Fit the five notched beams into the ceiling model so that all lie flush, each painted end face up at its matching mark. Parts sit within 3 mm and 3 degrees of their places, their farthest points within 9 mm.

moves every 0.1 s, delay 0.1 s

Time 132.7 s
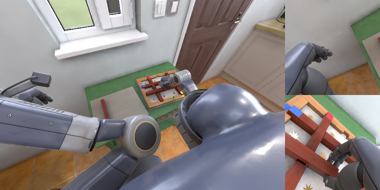C552 R542640376505600503467498594018t515531624i523564625m506564625r490542556l478542551e584616285 L420578293500600500558500419096t515512623i521394624m504394625r487393622l472396602e497565270

R499504499
R500502499
hold
hold
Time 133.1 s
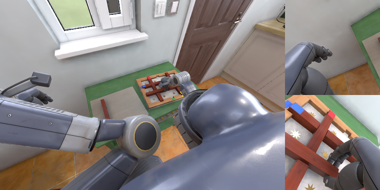C552 R542642376505600503467499594018t515531624i523564625m506564625r490542556l478542551e583616285 L420578293500600500558500419096t515512623i521394624m504394625r487393622l472396602e497565270

R500500498
R500503498
R500504499
R500503499t501511497i499493498m500494497r500501500
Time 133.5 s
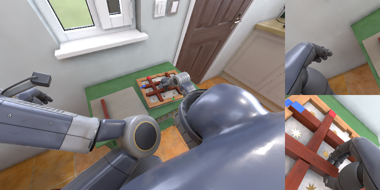C552 R542644376505600503467499594018t515531624i523564625m506564625r490542556l478542551e583617284 L420578293500600500558500419096t515512623i521394624m504394625r487393622l472396602e497565270

R500501499t500504499i500498499m500498499r500501500
Rt500499500i500501500m500501500r500499500
R500499499t500498500i500502500m500502500r500499500
Rt500497500i500503500m500503500
Rt500496500i500504500m500504500
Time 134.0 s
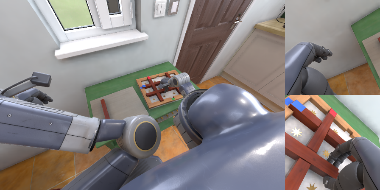C552 R542644376505600503467498594023t515528624i523566625m506566625r490542556l478542551e582617284 L420578294500600500558500419096t515512623i521394624m504394625r487393622l472396602e497565270

Rt500495500i500505500m500504500r500500503l500500503
Rr500499504l500499503
Rr500499508l501498506
R499496499l500499503
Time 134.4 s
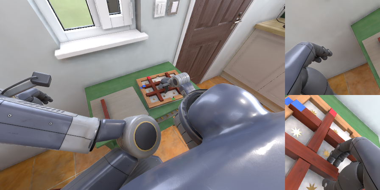C552 R542644376505600503467499594032t514524624i523571625m506570625r490541559l478541553e582617284 L420578294500600500558500419096t515512623i521394624m504394625r487393622l472396602e497565270

R499491499l501498503
R499482498m501501500r500500502l500499503
R498474497500499500500r500500502
R491474494500495500500
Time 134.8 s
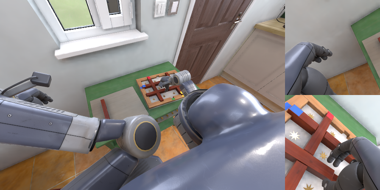C552 R541639376505600503467498594033t514523624i523571625m506571625r490541565l479539558e583616285 L420578293500600500558500419096t515512623i521394624m504394625r487393622l472396602e497565270

R482479490500491500500l500500501e508490510
R468488483500485501500e504493508
R456495476499479501500
R448498472499475501500
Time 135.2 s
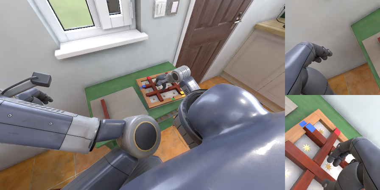C552 R531632370504600504451498587033t514523624i523571625m507571625r490541566l478539559e586612289 L420578294500600500558500419096t515512623i521394624m504394625r487393622l472396602e497565270

R445499470499473501500
R444500469499472500500e494496521
R444499470499472500500e492494527
R444499470499473501500e487495531
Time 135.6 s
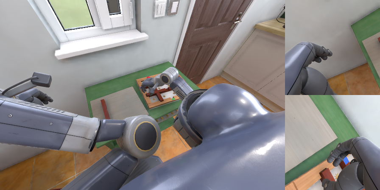C552 R507632358502600504420500560033t514523624i523571625m507571625r490541566l478539559e584612296 L420578294500600500558500419096t515512623i521394624m504394625r487393622l472396602e497566270

R444499470499473501500e482495534
R444499470499473501500e477493537
R444499470499473501500e471491539
R444500470499473500500
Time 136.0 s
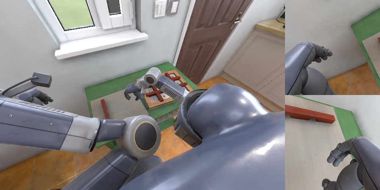C552 R482632345500600502402500522033t514523624i523571625m507571625r490541566l478539559e576609312 L420578293500600500558500419096t515512623i521394624m504394625r487393622l472396602e497565270

R444500470499473500500
R444503470499473501500
R446507471500473501500e451490526
R453509475500477500500e455490520
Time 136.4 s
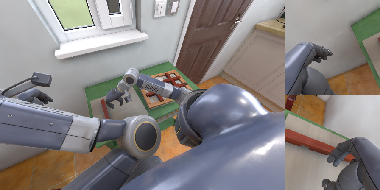C552 R461633334500600501401500486033t514523624i523571625m507571625r490541566l478539559e558605328 L420578293500600500558500419096t515512623i521394624m504394625r487393622l472396602e497565269

R463511479499482500500e461494512
R476508487500489501500
R488504493500495501500
R497501497500498501500
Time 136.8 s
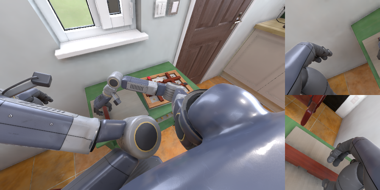C552 R444637325500600500409500458033t514523624i523571625m507571625r490541566l478539559e542601334 L420578293500600500558500419096t515512623i521394624m504394625r487393622l472396602e498565269

R500500499
R500500499500500500500
R500500499
hold
R500502499
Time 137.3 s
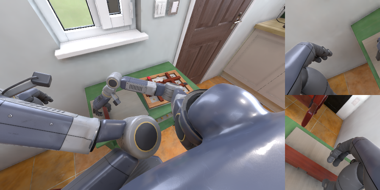C552 R443637325500600500410500457033t514523624i523571625m507571625r490541566l478539559e540602334 L420578293500600500558500419096t515512623i521394624m504394625r487393622l472396602e498565269

R500506499
R500513499
R500518498t501504500i500497500m500496500
R500515498i500496500
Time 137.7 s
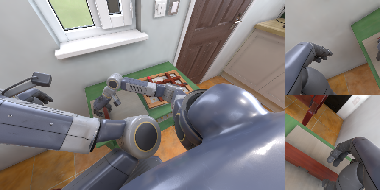C552 R443639325500600500410500457033t514523624i523571625m507571625r490541566l478539559e541603333 L420578293500600500558500419096t515512623i521394624m504394625r487393622l472396602e498565270

R500509499t500504500i500496500m500495500
R500504500t500504500i500496500m500495500
Ri500496500m500495500
Rt500504500i500496500m500495500
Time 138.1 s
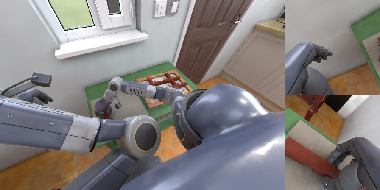C552 R443645325500600500410500457024t515528624i523567625m507566625r490541566l478539559e541605331 L420578293500600500558500419096t515512623i521394624m504394625r487393622l472396602e498565269

Rt500499500i500496500m500501500
Rt500501500i501500500m499499500
R500498498t501508498i500498499m499496498r500500499l501501499
R500494498t501515496i499495498m499493497r500500497l501501498
R500488499t502518495i498492498m500492497l501501497
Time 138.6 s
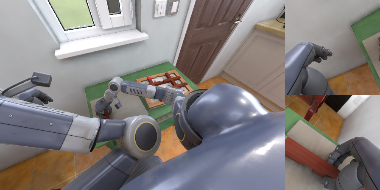C552 R443645325500600500410500457022t515527625i524564626m506564625r490541566l478539559e541605331 L420578293500600500558500419096t515512623i521394624m504394625r487393622l472396602e498565270

R500477499m500492497r500500497
R500470499t501516495i499492498r500500497l500500498e497484511
R499474499m500491497l500500498
R500483498r500500497l500500498
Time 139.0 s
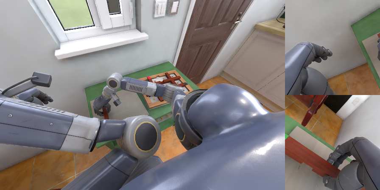C552 R443638325500600500410500457019t515530624i523564625m506563625r490541563l479540556e541601334 L420578293500600500558500419096t515512623i521394624m504394625r487393622l472396602e498565269

R500492498r500500497l500501498
hold
Rr500501497l500501498
hold
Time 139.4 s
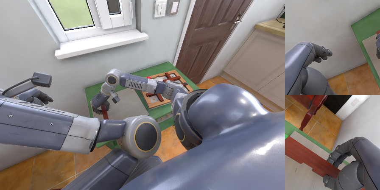C552 R443632325500600500410500457019t515530624i524564625m507563625r490541560l479540554e540599335 L420578293500600500558500419096t515512623i521394624m504394625r487393622l472396602e498566269

R500499499
R502498500r499501498l500501498
R506497503
R517494510
R528492517499501501500
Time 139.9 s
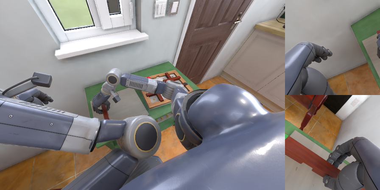C552 R444632325500600500410500457019t515530624i524564625m507563625r490542556l478542551e541599335 L420578293500600500558500419096t515512623i521394624m504394625r487393622l472396602e498565269

R539492523
R546493527499501501500e537501491
R550495530e537499489
R551498531499501500500e534499488
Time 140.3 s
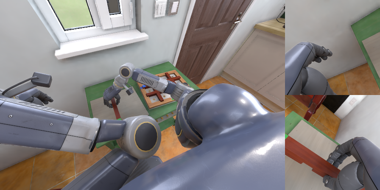C552 R460629335498600499409498459019t515530624i524564625m507563625r490542556l478542551e555601332 L420578293500600500558500419096t515512623i521394624m504394625r487393622l472396602e498565269

R550499531e530499487
R550499531500501499500e526497488
R551499531500501499500e524495489
R551499531500501499500e521494491
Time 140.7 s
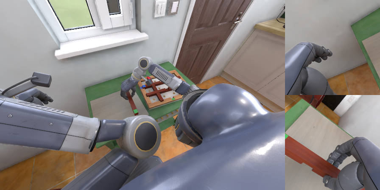C552 R482629349498600498408497460019t515530624i524564625m507563625r490542556l478542551e568600326 L420578293500600500558500419096t515512623i521394624m504394625r487393622l472396602e497565269

R550499531500501499500e518492494
R550499531500501499500e515490496
R550499531e513489498
R551499531501501500500e511487500
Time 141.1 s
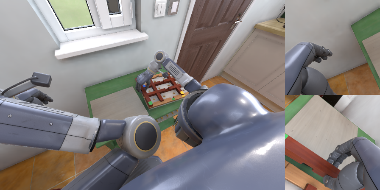C552 R505629364498600498408497461019t515530624i524564625m507563625r490542556l478542551e577597322 L420578293500600500558500419096t515512623i521394624m504394625r487393622l472396602e497565269

R551499531501502500500e508486503
R550499531e505484507
R548501529500501499500e502482510
R544504527500501499500e498483511
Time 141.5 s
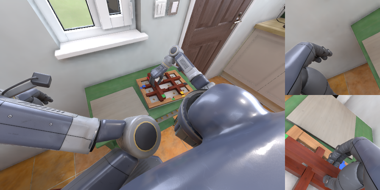C552 R527629378497600498407497463019t515530624i524564625m507563625r490542556l478542551e581591323 L420578293500600500558500419096t515512623i521394624m504394625r487393622l472396602e497565270

R535510521e495487511
R524515514
R513517507
R504515502
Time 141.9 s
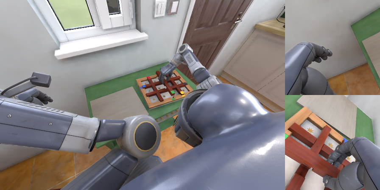C552 R543633387497600498407497464019t515530624i524564625m507563625r490542556l478542551e579586327 L420578293500600500558500419096t515512623i521394624m504394625r487393622l472396602e497565269

R501510499
R500504499
R499501499
hold
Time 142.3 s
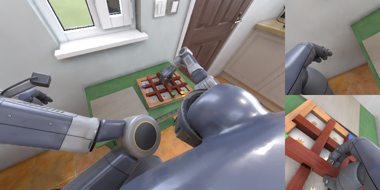C552 R545638388498600498407497464019t515530624i524564625m507563625r490542556l478542551e578587328 L420578293500600500558500419096t515512623i521394624m504394625r487393622l472396602e497565269

hold
R500498498
hold
R500500498
R499503499
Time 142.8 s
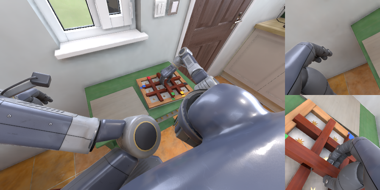C552 R545639388498600498407498464019t515530624i524564625m507563625r490542556l478542551e578587327 L420578293500600500558500419096t515512623i521394624m504394625r487393622l472396602e497565269

R499504499501501500500
R499504498
R500505498500500500500
R500505499
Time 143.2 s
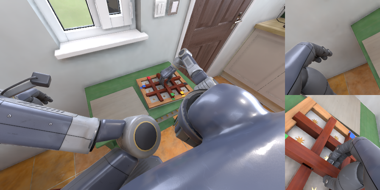C552 R544641388498600499406498465019t515530624i524564625m507563625r490542556l478542551e578589327 L420578293500600500558500419096t515512623i521394624m504394625r487393622l472396602e497565269

hold
hold
hold
hold
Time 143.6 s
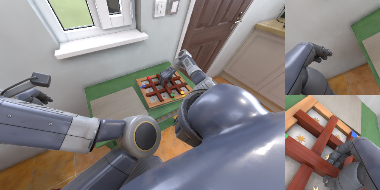C552 R544642388498600498407498464019t515530624i524564625m507563625r490542556l478542551e577589327 L420578293500600500558500419096t515512623i521394624m504394625r487393622l472396602e497565269

R500501498
R500503498
R500504498
R500503499t501512497i499493498m499493497r500501500
